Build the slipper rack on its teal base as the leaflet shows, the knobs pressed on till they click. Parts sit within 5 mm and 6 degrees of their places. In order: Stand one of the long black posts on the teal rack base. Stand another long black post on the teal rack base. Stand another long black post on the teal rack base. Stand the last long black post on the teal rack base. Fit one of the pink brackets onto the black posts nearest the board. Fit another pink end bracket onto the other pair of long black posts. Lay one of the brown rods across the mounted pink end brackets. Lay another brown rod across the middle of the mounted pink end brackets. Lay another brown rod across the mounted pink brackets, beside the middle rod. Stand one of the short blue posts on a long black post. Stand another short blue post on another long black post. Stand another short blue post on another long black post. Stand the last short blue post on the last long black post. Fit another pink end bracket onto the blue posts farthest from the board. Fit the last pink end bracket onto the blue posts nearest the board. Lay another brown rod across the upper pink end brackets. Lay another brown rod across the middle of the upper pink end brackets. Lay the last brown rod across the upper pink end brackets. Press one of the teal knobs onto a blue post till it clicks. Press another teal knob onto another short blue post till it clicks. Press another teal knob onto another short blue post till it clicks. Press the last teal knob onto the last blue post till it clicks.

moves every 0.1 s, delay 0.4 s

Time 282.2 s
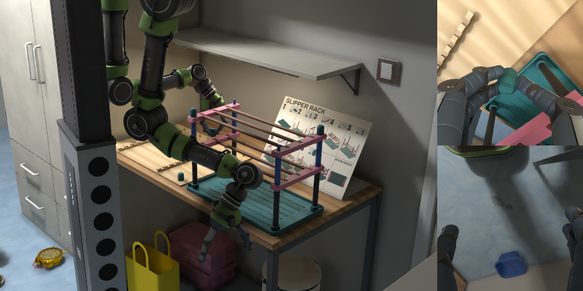C523 R499730601500600500589500546126t500425646i512574647m488574647e441646644 L490702779501600499599499484011t500514644i512485646m488486646e405648728

L524439479500496501500
L525448476
L522461477500498500500
L517473481
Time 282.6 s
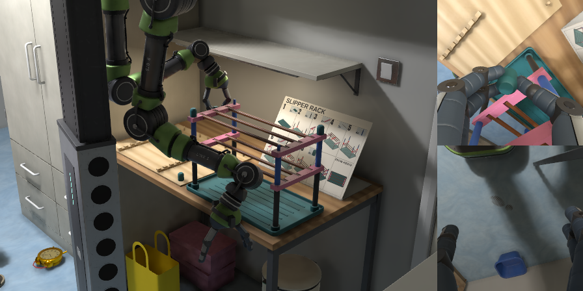C523 R499730601500600500589500546126t500425646i512574647m488574647e441646644 L494679778501600499600499491011t500514644i512485646m488486646e410649731

L510484487500499500500
hold
hold
hold
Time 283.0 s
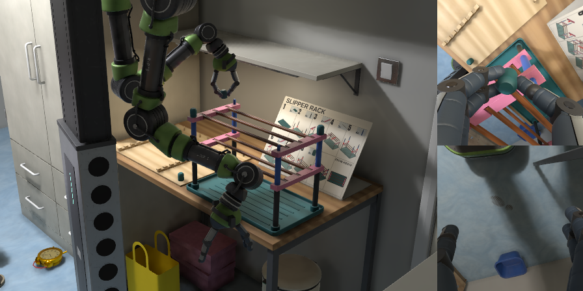C523 R499730601500600500589500546126t500425646i512574647m488574647e441646644 L501664771500600500600500495011t500514644i512485646m488486646e417649736

hold
L507502500499500502500
L514505499498500505500
L518508499498500506500
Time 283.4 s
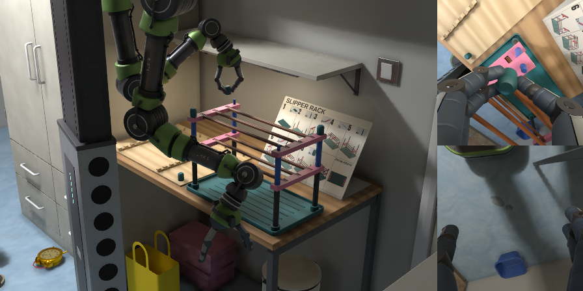C523 R499730601500600500589500546126t500425646i512574647m488574647e441646644 L503661769500600500600500495011t500514644i512485646m488486646e419648736

L518511499498500506500
L512511499499500504500
L506512500t500480490m500521490
L501513499500500501500
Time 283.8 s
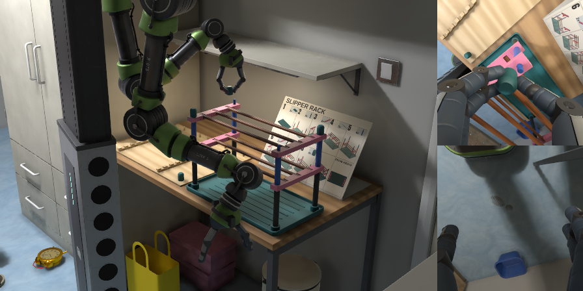C523 R499730601500600500589500546126t500425646i512574647m488574647e441646644 L507662768496600498600504495011t500514644i512485646m488486646e423648738

L499515499
L499515499
L499515500
L499511500
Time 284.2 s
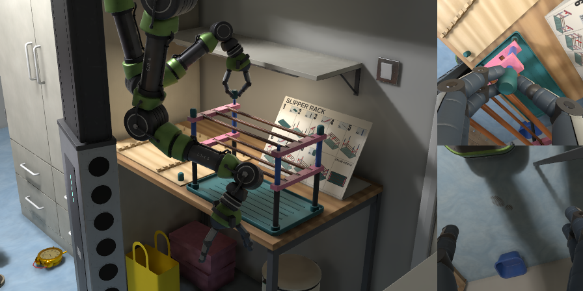C523 R500730601500600500589500546126t500425646i512574647m488574647e441646644 L510666768493600497600507495011t500514644i512485646m488486646e426647739

hold
hold
hold
L499506500
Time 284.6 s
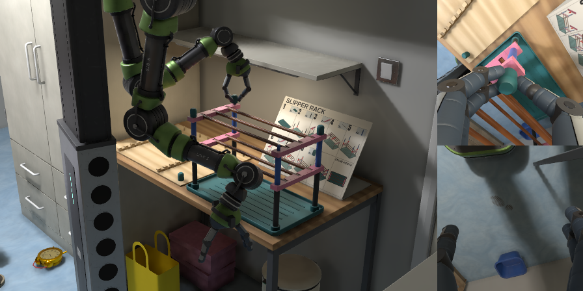C523 R499730601500600500589500546126t500425646i512574647m488574647e441646644 L510671768492600497600508495011t500514644i512485646m488486646e424648738

L500510500
L499514500
L499516500
L498517500t500478489i500519492m500518492
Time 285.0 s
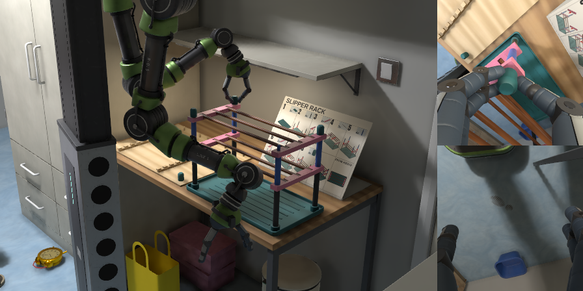C523 R499730601500600500589500546126t500425646i512574647m488574647e441646644 L510671768493600497600507495011t500514644i512485646m488486646e424648738

hold
hold
hold
L498510501
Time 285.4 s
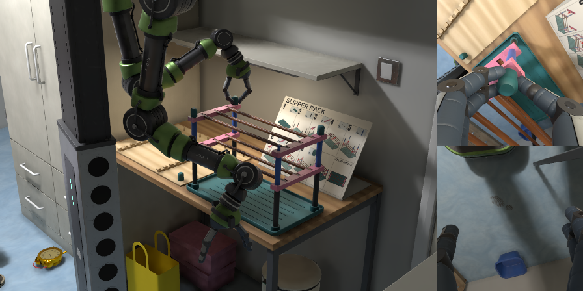C523 R499730601500600500589500546126t500425646i512574647m488574647e441646644 L510672768493600498600506495011t500514643i512486645m488486645e424648738

L498505501
L498500501
L498496501
L499494500
L499493500
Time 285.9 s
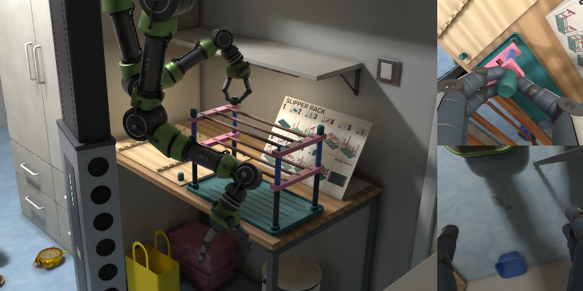C523 R499730601500600500589500546126t500425646i512574647m488574647e441646644 L510672768493600498600507495011t500513642i512485645m488485645e424648738

hold
hold
hold
hold
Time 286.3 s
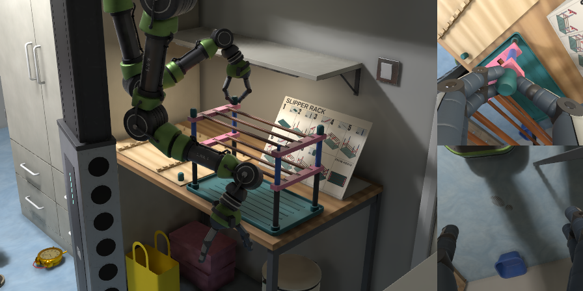C523 R500730601500600500589500546126t500425646i512574647m488574647e441646644 L510672769492600497600508495011t500513643i512485646m488485645e424648738

hold
hold
hold
hold
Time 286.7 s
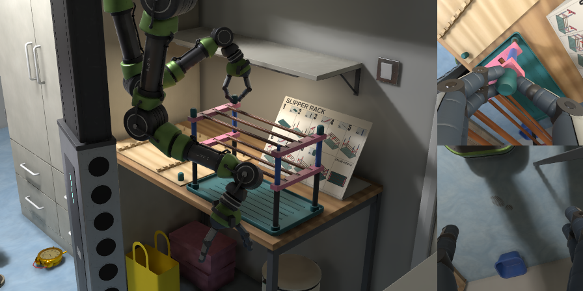C523 R499730601500600500589500546126t500425646i512574647m488574647e441646644 L510670768492600497600507495011t500513643i512485646m488485646e424648738

L499502499
L499505499t500484493i500515494m500515494
Lt500494498i500505498m500505498
Lt500501500i500499500m500499500
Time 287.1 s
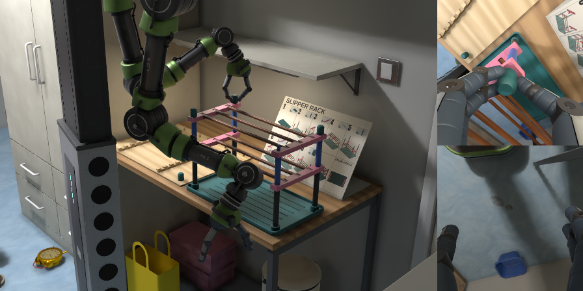C523 R499730601500600500589500546126t500425646i512574647m488574647e441646644 L510670769492600497600507495011t500513643i512485646m488485646e425648738

Lt500502500i500498500m500498500
Lt500503500i500497500m500497500
Lt500504500i500496500m500496500
Lt500508501i500493500m500493500
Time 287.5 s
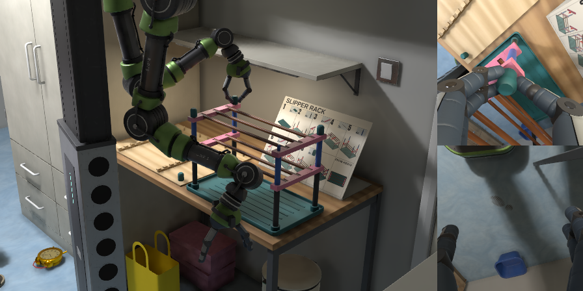C523 R499730601500600500589500546126t500425646i512574647m488574647e441646644 L510672768492600497600507495013t500514643i512484646m488484646e424648738

Li500494500
Lt500506502m500496501
hold
Lt500502501
hold
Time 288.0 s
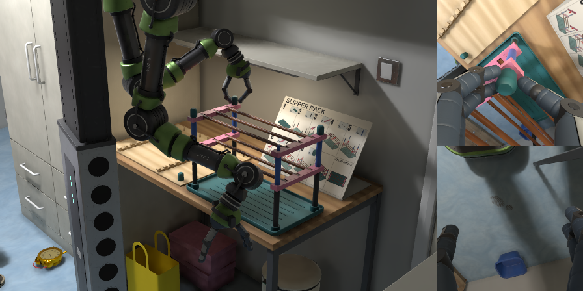C523 R499730601500600500589500546126t500425646i512574647m488574647e441646644 L510672768492600497600507495025t500521644i512478646m488478646e424648738

hold
L500489500t500503500i500498500m500498499
L500478500t500504500i500497500m500497499
L496469500m500497500
L490466500500499499500
L480470500500497499500
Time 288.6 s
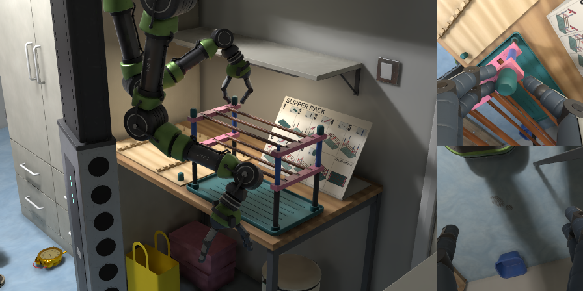C523 R499730601500600500589500546126t500425646i512574647m488574647e441646644 L510671768492600497600508495033t500526645i512475646m488475647e424648738

L471477500500495498500
L461491499501493498500
L455506498501493497500
L451523497501492497500
